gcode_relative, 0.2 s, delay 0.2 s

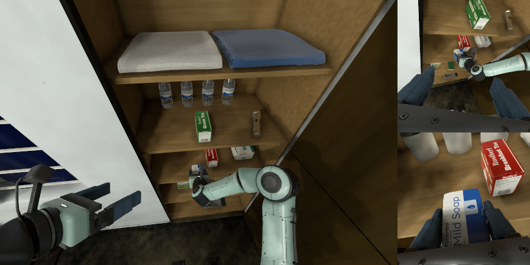R 453 -45 95, 80 0 -60, 0 -100 0, 66. L 200 166 476, 63 -46 -63, -41 -88 24, 94. Camera 37 -8 835, 69 -7 -72, -10 -99 0

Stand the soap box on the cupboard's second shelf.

T1 G91 G1 X-13.5 Y-22.1 Z39.6 A0.3 B0.7 C-0.1 S61.8
